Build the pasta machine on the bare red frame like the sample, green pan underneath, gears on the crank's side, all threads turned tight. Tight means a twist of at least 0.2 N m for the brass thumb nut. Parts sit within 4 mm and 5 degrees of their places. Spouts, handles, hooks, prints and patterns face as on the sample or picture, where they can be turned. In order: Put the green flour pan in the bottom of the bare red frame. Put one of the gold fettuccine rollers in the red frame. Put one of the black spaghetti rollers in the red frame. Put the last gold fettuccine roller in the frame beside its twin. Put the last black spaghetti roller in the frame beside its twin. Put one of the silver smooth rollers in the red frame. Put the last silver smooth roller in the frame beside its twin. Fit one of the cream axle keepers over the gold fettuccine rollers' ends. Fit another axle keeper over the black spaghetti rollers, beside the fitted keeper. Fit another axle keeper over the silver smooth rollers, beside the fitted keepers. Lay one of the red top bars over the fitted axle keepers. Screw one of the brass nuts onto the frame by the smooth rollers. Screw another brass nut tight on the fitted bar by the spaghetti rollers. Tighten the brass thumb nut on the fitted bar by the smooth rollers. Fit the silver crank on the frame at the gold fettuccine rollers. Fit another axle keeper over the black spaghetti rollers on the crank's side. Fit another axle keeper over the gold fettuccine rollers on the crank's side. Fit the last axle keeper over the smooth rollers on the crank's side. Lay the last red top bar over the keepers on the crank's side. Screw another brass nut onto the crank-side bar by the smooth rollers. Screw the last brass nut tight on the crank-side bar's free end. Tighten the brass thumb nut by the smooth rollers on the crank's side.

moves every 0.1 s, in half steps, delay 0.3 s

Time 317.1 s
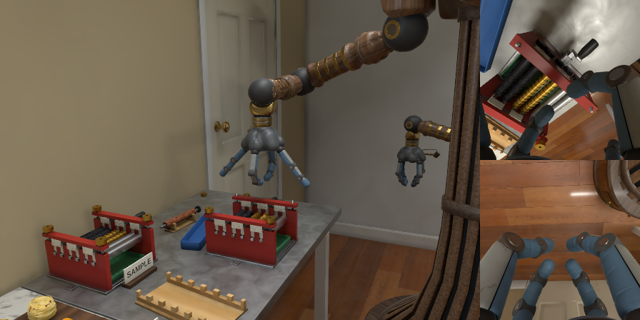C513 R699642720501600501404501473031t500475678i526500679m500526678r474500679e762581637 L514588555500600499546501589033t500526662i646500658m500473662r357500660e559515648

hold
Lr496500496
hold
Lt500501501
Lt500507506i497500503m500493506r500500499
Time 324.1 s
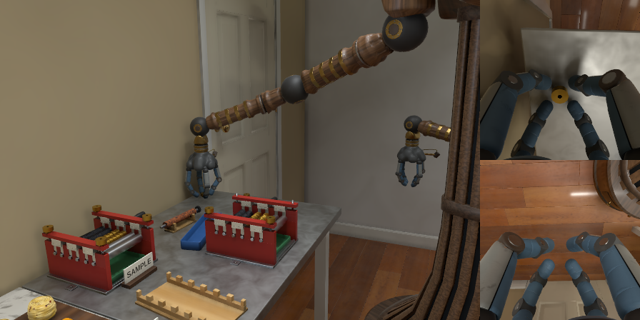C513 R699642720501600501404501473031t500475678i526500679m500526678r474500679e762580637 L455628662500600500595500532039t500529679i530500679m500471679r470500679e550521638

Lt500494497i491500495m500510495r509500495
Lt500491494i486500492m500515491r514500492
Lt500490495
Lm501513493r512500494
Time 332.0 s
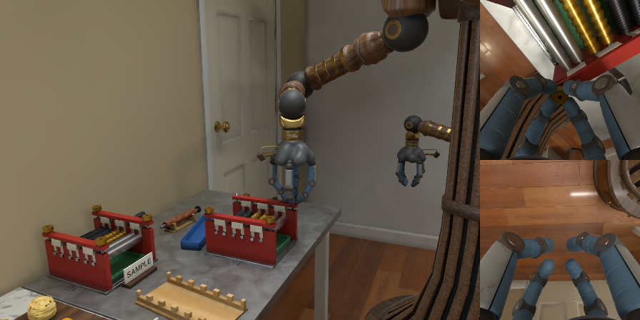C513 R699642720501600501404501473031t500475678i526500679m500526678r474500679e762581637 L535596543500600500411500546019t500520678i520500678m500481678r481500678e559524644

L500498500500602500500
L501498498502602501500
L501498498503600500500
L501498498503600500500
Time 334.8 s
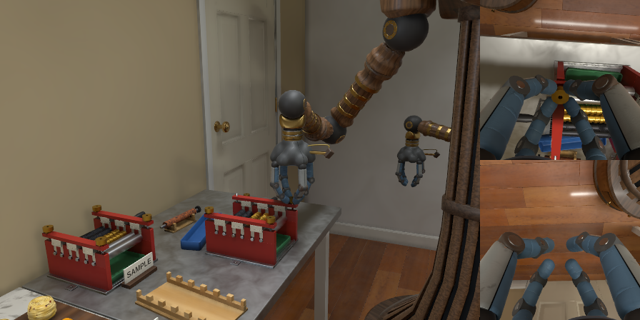C513 R699642720501600501404501473031t500475678i526500679m500526678r474500679e762581637 L535596544500600500544500410023t500522678i521501678m500479678r479500678e580556631

L501498498500404500500t500506500i505500500r494500500e452426538
L501500498500398500500t500504500i504500500m500496500
L501500498498398499500r498500500
L501498498498400499500e456424524
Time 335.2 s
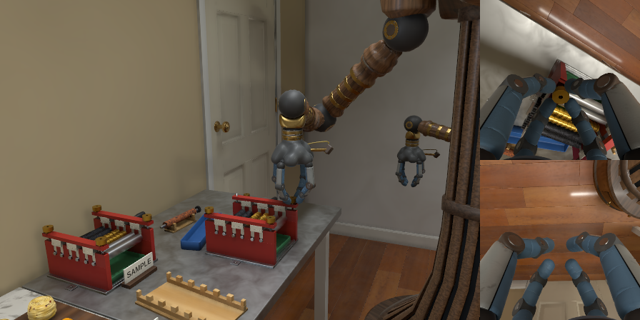C513 R699642720501600501404501473031t500475678i526500679m500526678r474500679e762581637 L535596544500600500585500447030t500525678i524500678m500475678r475500679e571542639

L501498498500400500500i501500500m500499500
L501498498500398500500
L501498498498402499500
L501498498498410499500e477452507
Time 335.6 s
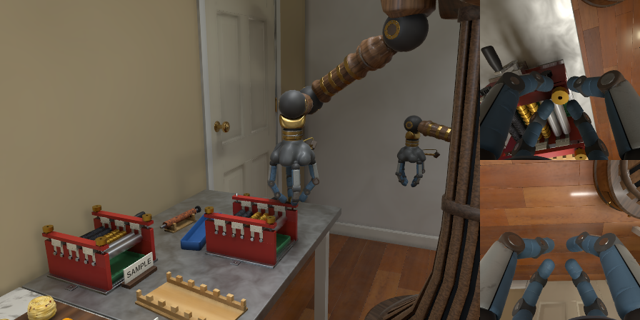C513 R699642720501600501404501473031t500475678i526500679m500526678r474500679e762581637 L535596544500600500597500522036t500528678i527500678m500473678r472500679e560526644

L501498498500416500500
L501498498500412500500
L501500498500404500500
L501500498500400500500e465428496
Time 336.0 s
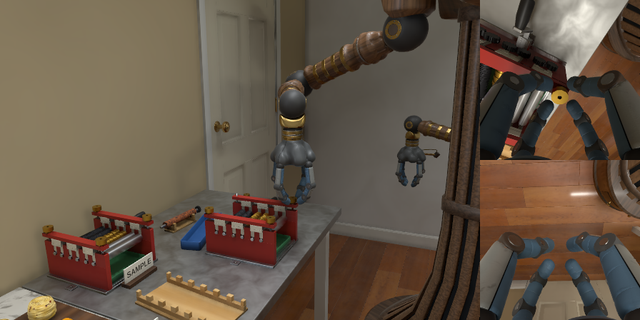C513 R699642720501600501404501473031t500475678i526500679m500526678r474500679e762581637 L535596544500600500558500582037t500528678i528500678m500472678r472500679e553514644

L501498498500398500500
L501498498500398500500
L501498498498400499500e473434489
L501498498498400499500
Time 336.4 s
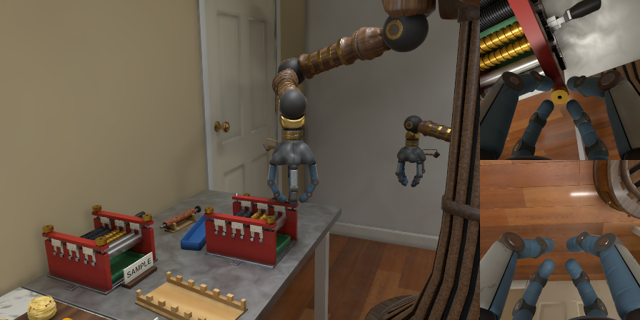C513 R699642720501600501404501473031t500475678i526500679m500526678r474500679e762581637 L535596544500600501487499599037t500528678i528500678m500472678r472500679e545499642

L502498501500398500500
L500498500500398500500e473432479
L501498498500398500500
L501498498500400500500
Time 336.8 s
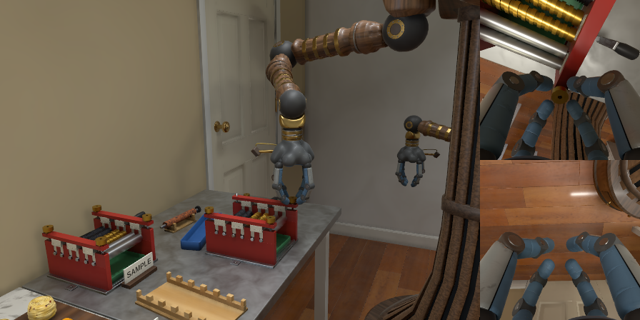C513 R699642720501600501404501473031t500475678i526500679m500526678r474500679e762580637 L535596543500600500421500561037t500528678i528500678m500472678r472500679e538485638

L503498500500400500500e478438470
L503498500500398500500
L501498498500398500500
L501498498500398500500
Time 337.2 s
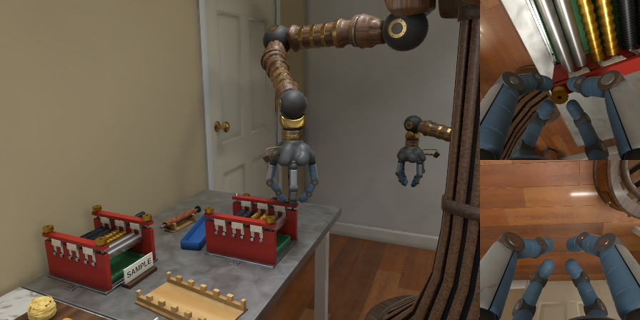C513 R699642720501600501404501473031t500475678i526500679m500526678r474500679e762581637 L535596543500600500401500488037t500528678i528500678m500472678r472500679e532471631

L503498500501402498500e481444460
L500498500501434498500
L500498500500476500500
hold
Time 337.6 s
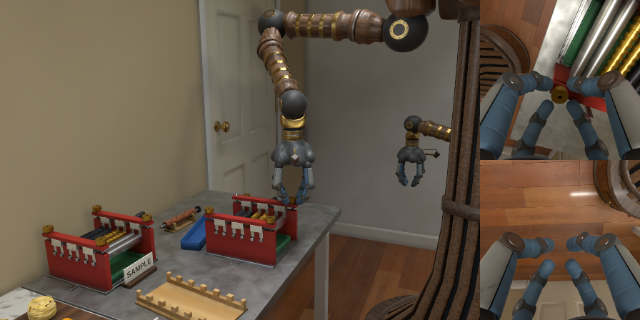C513 R699642720501600501404501473031t500475678i526500679m500526678r474500679e762581637 L535596543500600500438500421037t500528678i528500678m500472678r472500679e527459622

L503498500
L501498498500500500500t500499500m500501500r501500500
L502498497t500493500i494500500m500506500r507500500
L504498498498500499500t500489500i489500500m500511500r511500500
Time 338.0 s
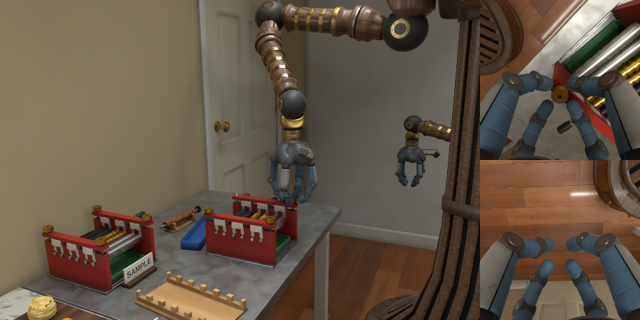C513 R698642720501600501404501473031t500475678i526500679m500526678r474500679e762580637 L535596544500600500455500411037t500528678i528500678m500472678r472500679e527458621

Lt500489500i489500500m500511500r512500500
L503498500500504500500t500499500i498500499m500502499r503500499
L503500500500536500500t500496496i495500495m500506495r507500495
L503502500500578500500t500491493i488500491m500513491r513500490e515542532
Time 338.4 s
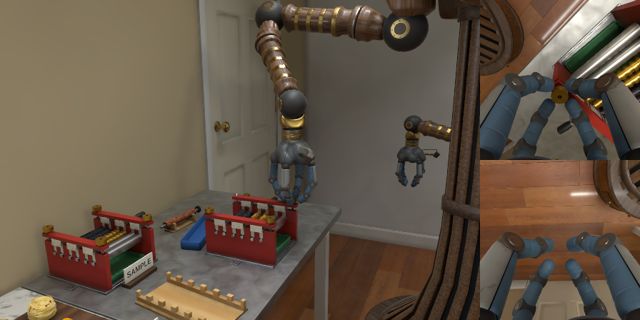C513 R698642720501600501404501473031t500475678i526500679m500526678r474500679e762580637 L535596543500600499456500410022t500521679i522500679m500478679r478500679e527457621

L501498498500600500500t500489493i485500491m501516491r516500490
L503496500500604500500i486500493m501514492
L503496500500604500500r515500492e525552540
L503496500500604500500m500514492
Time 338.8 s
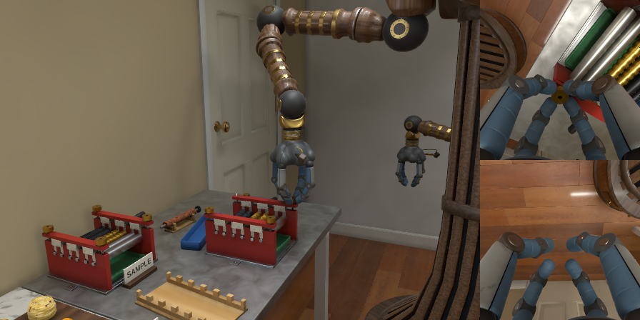C513 R698642720501600501404501473031t500475678i526500679m500526678r474500679e762581637 L535596543500600500424500435020t500520678i520500677m500480677r480500678e530465627

L503496500502604501500
L503496500503604500500e526558531
L503496500501604498500
L503496500500604500500e531560525
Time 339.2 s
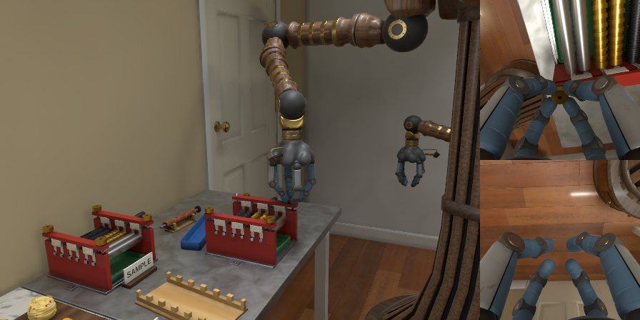C513 R698642720501600501404501473031t500475678i526500679m500526678r474500679e762581637 L535596543501600499400501509020t500519677i520500677m500480677r480500678e535478636

L504496498502602501500
L503496500502602501500
L501496498500604500500e535560520
L502496497500604500500
